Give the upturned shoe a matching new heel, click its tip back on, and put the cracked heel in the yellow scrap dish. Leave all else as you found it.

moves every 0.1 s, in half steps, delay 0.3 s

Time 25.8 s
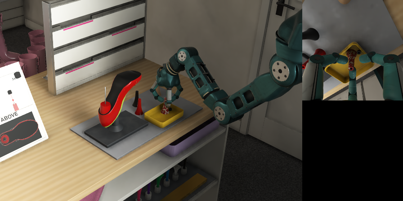C531 R529750664500600500591500458032t500476636i525514637m481511636e580721609

R499496498i498499500
R499482498
R500468500
R500462500
R500464500
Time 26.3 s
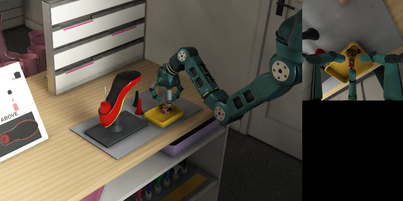C531 R528750664500600500591500458040t500472636i525514637m476514637e580720609

R500476500
hold
hold
hold
R516500513500492500500
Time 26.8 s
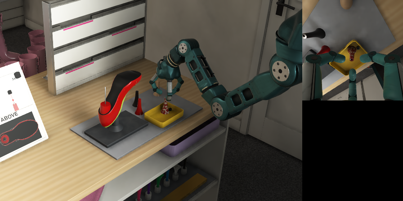C531 R528741664500600501591500458040t500472636i525514637m476514637e578718611

R529502522500484500500
R532508523500480500500
R523512518498480501500
R512522511500486500500
R503526503500494500500
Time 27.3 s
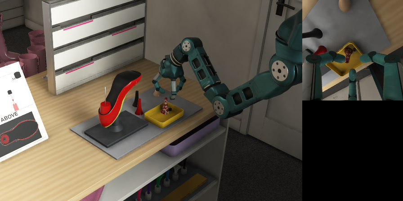C531 R532742667500600501594500465040t500472636i525514637m476514637e580717613

R500520497
hold
hold
hold
Rt500502502m502499501
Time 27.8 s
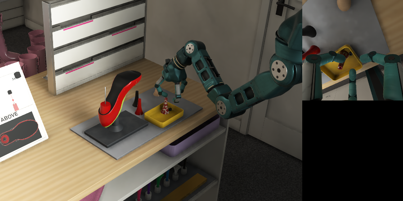C531 R535747669500600500596500473040t500472636i525514637m476514637e583718614

hold
Rt500502502
Rt500502502m502499501
hold
Rt500502502m502499501
Rt500502502
Rm502499501
Rt500502501
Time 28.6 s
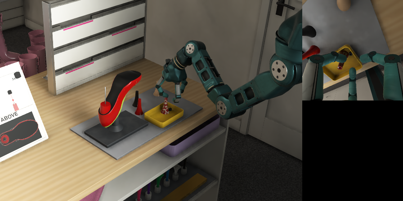C531 R535747669500600500596500473035t500476640i525514637m479512639e583718614

Rt500503501m502499501
hold
Rt500503501m502499501
Rt500504500
R500506500t500504500m502499501
R500510500t500504500
R500514500t500504500m502499501
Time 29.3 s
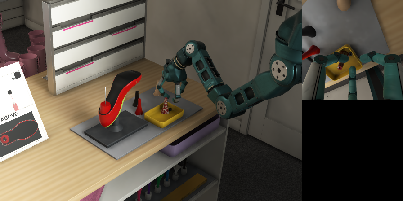C531 R535747669500600500596500473029t500480642i525514637m482510640e583718614

R500514500t500504499
R500514500t500504499m502499501
R500512500t500504499
R500508500m502499500
Rm502499501
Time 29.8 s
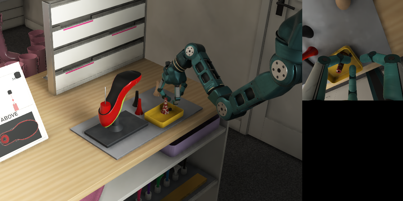C531 R535750669500600500596500473023t500487642i525514637m484509642e583719613

hold
Rm502499500
R500498500t500498504m503498503
R503494497500502500500
R506490495500506500500m500500504
R509488495500508500500t500499502m497502505
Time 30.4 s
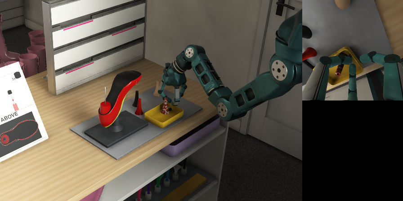C531 R535751669500600500596500473019t500490641i525514637m487508643e583720612

R509488495500508500500m496502505
R509488495499506498500m496502504
R507488496499506498500
R504492499
Rt500499502
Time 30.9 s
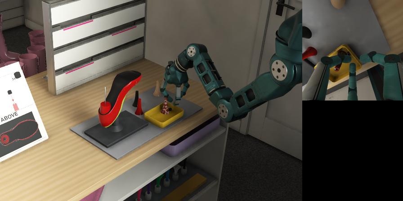C531 R537748668500600500595500468022t500487646i525514637m485509651e584720612

Rt500496504
Rt500494505
Rt500494504
Rt500487505i506503505m492505503
Rt500470507i520512515m474515507
Rt500454503i532519516m456525503
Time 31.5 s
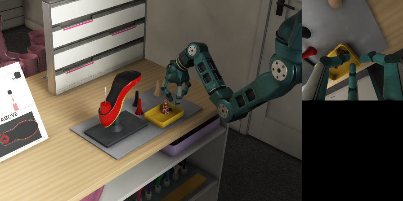C531 R537747668500600500594500466027t500482651i525514637m483510652e584720612

Rt500448497i537521510m454526497
Rt500465494i525514502m468518494
Rt500482495i516509498
hold
hold
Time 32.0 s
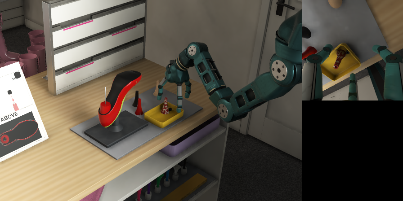C531 R537747668500600500594500466130t500425656i562536655m437537656e584720612

Rt500505500i499499499m501499499
Rt500516500i493496500m506496500
Rt500514500i490494500m510494500
Rt500509500i490494500m510494500
Rt500504500i491495500m509495500
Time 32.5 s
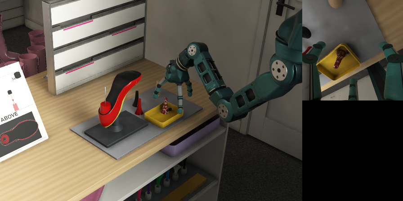C531 R537747668500600500594500466146t500419653i570541653m429541653e584720612

Rt500503500i491495500m509495500
Rt500504500i490494500m509495500
Rt500506500i490495500m509495500
Rt500508500i490494500m509495500
Rt500508500i490494500m509495500
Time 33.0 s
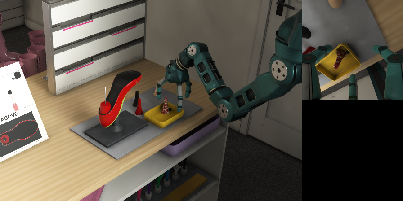C531 R537747668500600500594500466113t500433653i555532653m444532653e584720612

Rt500508500i490494500m510494500
Rt500508500i490494500m510494500
Rt500508500i489494500m510494500
Rt500509500i489494500m511494500
Rt500512500i495497500m510494500
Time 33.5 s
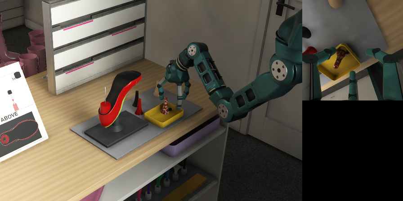C531 R537747668500600500594500466082t500445653i540523653m458524653e584720612

Rt500512499i496498499m506497499
Rt500513499m503498499
Rt500506498i489494496m511494496
Rt500501500i499499500m501500500
Rt500501500i499500500m501499500
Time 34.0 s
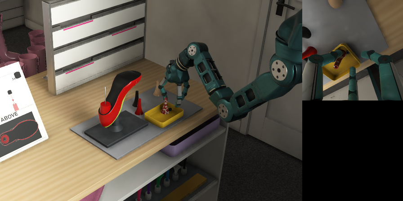C531 R537747668500600500594500466052t500462652i529517652m472516653e584720612

Rt500512497i489494496m511493496
Rt500500501i502501501m497501501
Rt500499502i505503502
Rt500496502
hold
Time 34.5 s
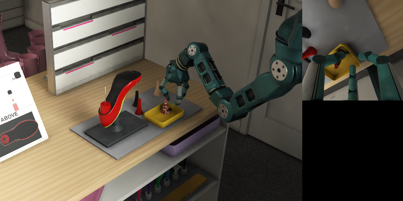C531 R537747668500600500594500466031t500473650i519511650m481511650e584720612

hold
hold
hold
R500502500
hold
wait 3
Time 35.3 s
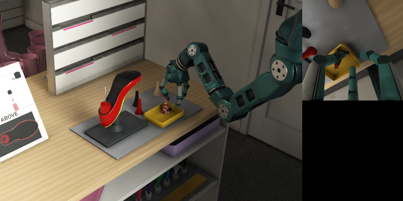C531 R537747668500600500594500466046t500469653i527516652m473516652e584720612

hold
hold
hold
hold
hold
hold
R500502500
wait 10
R499502498
hold
R500500500
hold
hold
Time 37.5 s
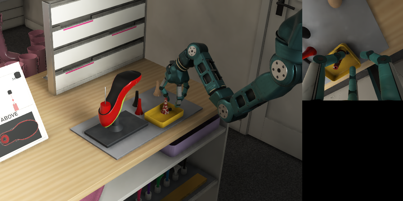C531 R537748668500600500594500466046t500469653i527516652m473516652e584721612

R494508502500494500500t500503500i498499500m502499500
R488516505500490500500t500505500i496498500m504498500
R490522503t500505500i496498500m504497500
R497524500t500505500i496498500m504497500
R502520499t500503499i496498499m504498499
R500512500t500512495i485491493m515492493
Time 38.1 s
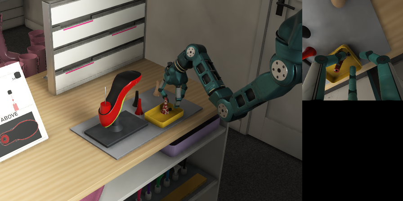C531 R536750668500600500595500470039t500473653i525514652m475514652e584720612

R500506500t500502499i498499499m502499499
Rt500507498i492495497m508495497
Rt500495503i506503504m494503504
R500500500500498500500i505503503m495503503
hold
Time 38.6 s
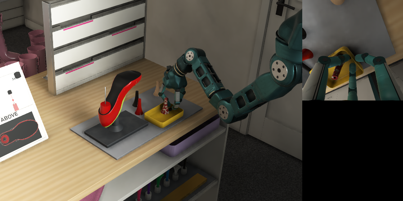C531 R536754668500600500595500470020t500481650i515509649m485509649e584721611

hold
R498506501t500499500
R500514503
R500514500
R500510500
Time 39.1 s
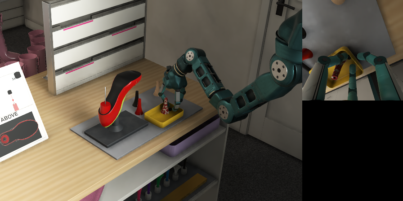C531 R536754668500600500596500471029t500477653i520511652m480511652e584721611

R500506500
hold
R500502500
hold
Rt500502501m502499500
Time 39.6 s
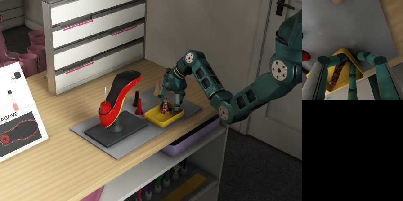C531 R536757669500600500596500471029t500477652i520512652m480511652e585721611

hold
hold
hold
Rt500501500
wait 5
R502502499
R502500499
hold
R500500500
hold
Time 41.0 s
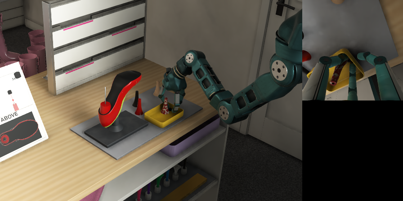C531 R536756669500600500596500471026t500479653i520512652m482510652e585721611

hold
Rt500503500m502499500
hold
Rt500503500
Rt500503500m502499500
Rt500503500m502499500
Rt500503500m502499500
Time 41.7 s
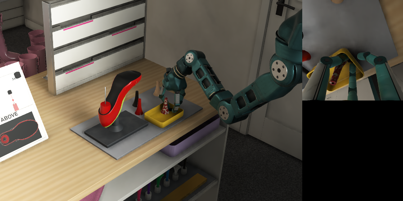C531 R536756669500600500596500471024t500481653i520512652m483510652e585721611

Rt500503500m502499500
Rt500504500m502499500
Rt500504499
Rt500505498m502499500
Rt500505497
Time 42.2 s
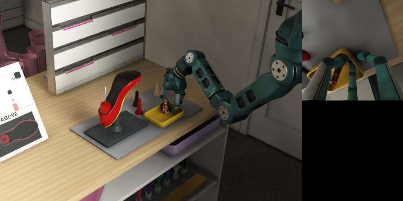C531 R536756669500600500596500471020t500485653i520512652m485508653e585721611

Rm502499500
R500500500
R500496500t500502498m502499500
R500490500t500500499
R498486501t500498500
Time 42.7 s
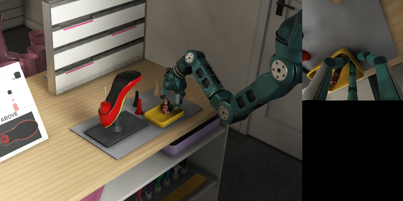C531 R536756668500600500596500471018t500489652i520512652m485509654e585721611

R499484498t500497502m504498499
R499478498m504498498
R500474500t500500501m503498499
R500472500
R500474500
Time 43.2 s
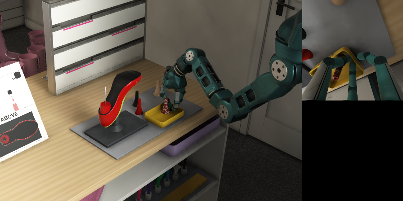C531 R536754668500600500596500471017t500488652i520512652m487508654e584721611

R500484500
hold
hold
R500504500502498499500t500495500i495497500m495503500
R500510500502496499500t500493500i497498500m493504500
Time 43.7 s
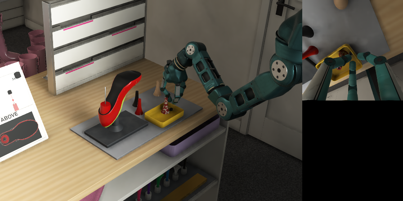C531 R536747668500600500596500471015t500488653i520512652m490506653e583719613

R500512500500494500500
R501512502498494501500
R501512502500494500500
R500512500500494500500
R500510500500494500500
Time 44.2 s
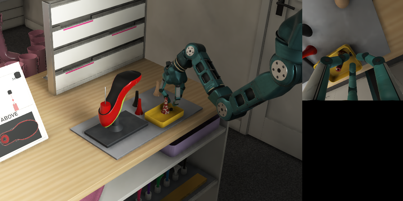C531 R535749668500600500597500474021t500481653i517510652m484509652e583719613

R501510502
R501512502500496500500
R500512500500494500500
R500512500
R500512500501498502500
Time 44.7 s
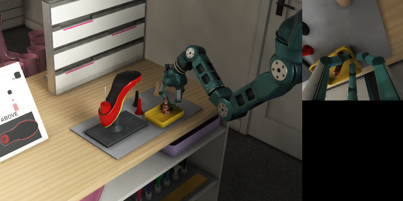C531 R536752669501600500598499479022t500481653i517510652m483510653e584720613

R500510500
R500510500
R500510500
R500508500
R500504500
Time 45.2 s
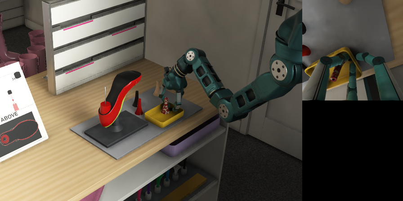C531 R536755669500600501598500481022t500481653i517510652m483510653e585720612

hold
hold
R500502500
R500500500
Rt500499500
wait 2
Rt500505501m504498501
hold
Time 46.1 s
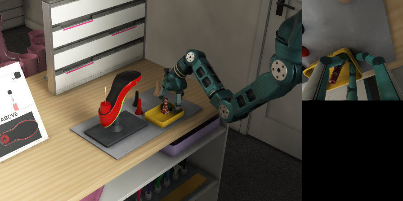C531 R536756669500600500598500481022t500480653i517510652m483510652e585721612

Rt500506500
Rt500506500m504498500
Rt500506500m504498500
Rt500507499
Rt500510496m504498499
Rt500514493
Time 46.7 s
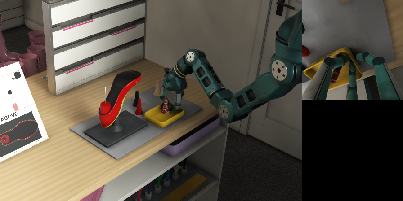C531 R536756669500600500598500481016t500487654i517510652m486508654e585721612

Rt500515492
Rt500514492
Rt500510493
Rt500502497
Rt500495501
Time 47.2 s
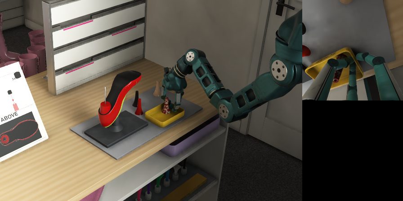C531 R535756669500600501598500481008t500500649i517510652m486508655e585721612

hold
Rt500492505
Rt500493505
Rt500493504
Rt500495504
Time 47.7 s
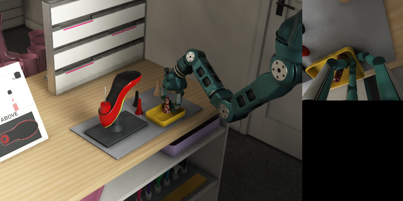C531 R536756669500600501598500481007t500499647i518510653m488507654e585721612

Rt500499502m502499500
Rt500503499
Rt500505497i499499500m501500501
Rt500505497i499499500
R501500502t500501500i500499500
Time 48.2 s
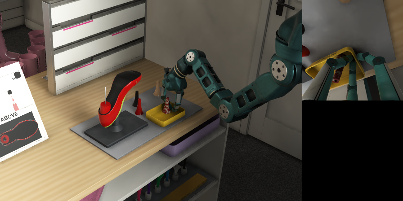C531 R536756669500600500598500481011t500491654i518510653m489506654e585721612

R501498502t500497502i500500499m499500500
R501498502500502500500t500496501i501501499m498501499
R503498503i502501500m498501499
R504498502500504500500t500497500i503502500m497502499
R506498500500504500500t500490499i506503500m494504499
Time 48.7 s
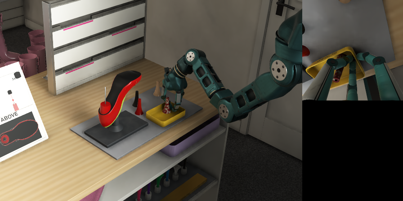C531 R536756669500600500598500481012t500491653i518511653m489506654e585721612

R507500502500504500500i504502500m495503499
R505500503500504500500t500494500i501500500m497502500
R505502503500504500500t500499500i498499500
R505504503500504500500i497498500
Ri496498500
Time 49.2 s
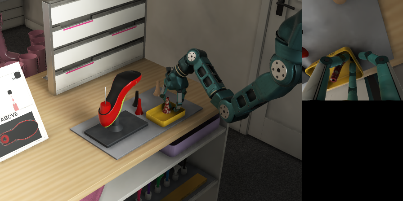C531 R537756670500600500597500478027t500481652i523513652m483510652e585721612

R502502499i496498500m501500500
Ri496498500
R500502500
hold
hold
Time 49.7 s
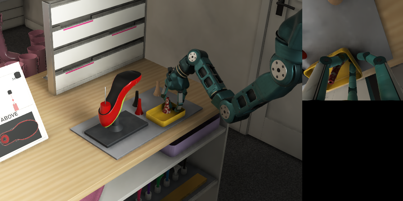C531 R538756670500600500597500476024t500480653i519511653m483510653e586721612

Rt500503500i498499500m503498500
Rt500502499i498499499m503498499
Rt500505498i494497497m506496497
Rt500504498i494497497m506497497
hold
Ri498499500
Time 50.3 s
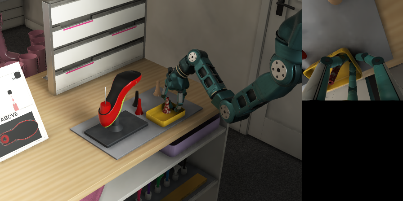C531 R538756670500600500597500476018t500483652i515509652m486508652e586721612

hold
hold
hold
R501500502
hold
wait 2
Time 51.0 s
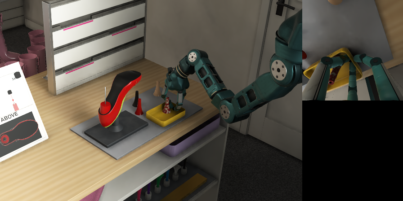C531 R538756670500600500597500476010t500485651i510506650m488507651e586721612

hold
hold
hold
Rt500502500i502501500
hold
hold
Rt500502499i502501500
R500502500
Ri502501500
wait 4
R500502500
R500504500
hold
Ri503502501
hold
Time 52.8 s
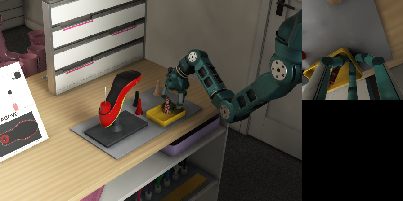C531 R538757670500600500597500476013t500485651i514508650m488507651e586721612

hold
R500500500i503502501
R499498498
R499496498
R499494498
R499490498
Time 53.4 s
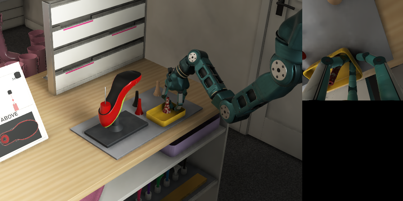C531 R538757670500600500597500476016t500485651i518510651m488507651e586721612

R497488500i502501500
R498492501
Ri502501501
Ri503502501
hold
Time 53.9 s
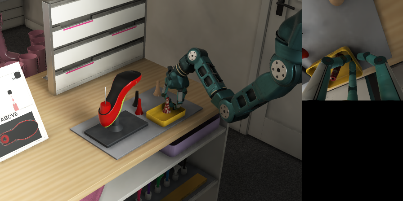C531 R538755670500600500597500476015t500487651i520511652m490506650e586721612

R500498500
R500484500
R506472498
R526472491
R550478484500498500500
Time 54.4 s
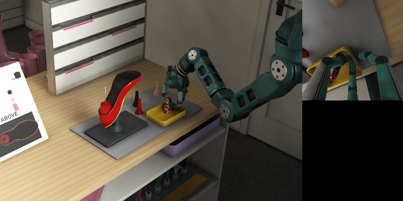C531 R538754670500600500597500476017t500487651i523513653m491505650e585721612

R565488481
R571496479
R560498481
R544500487499498498500
R523502493
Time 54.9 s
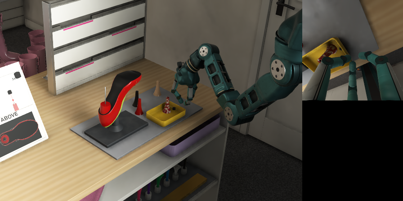C531 R549748667500600501597501477017t500487651i523513653m491505650e590723611

hold
hold
hold
Ri501501500
Rt500490504i508504502m491505504
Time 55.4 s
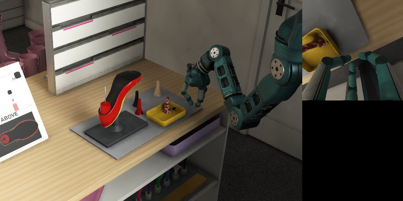C531 R557748664500600500597500477017t500487651i523513653m491505650e595726608

Rt500473507i523513504m472516508
Rt500451507i534520503m456525507
Rt500448501i535520499m454527501
Rt500464496i529517495m468518496
Rt500478494m477513494
Rt500488496
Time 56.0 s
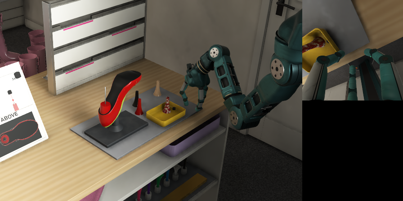C531 R557748664500600500597500477072t500458659i544525657m465520658e595726608

hold
hold
R500514500
R501526502t500501500
R501528502
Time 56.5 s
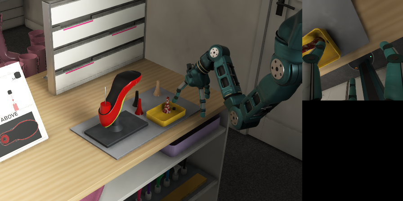C531 R557748664500600500597500477148t500415653i573542652m428542653e595726608

R500522500
R500516500
R500510500
hold
hold
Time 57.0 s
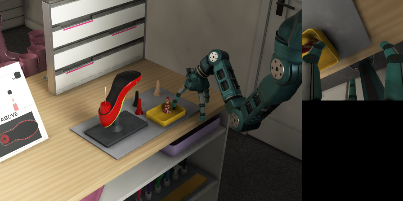C531 R557754664500600500597500477148t500416653i573542652m427542653e596727606

hold
R500498500
R498496501
R497496503t500501500
R497498503
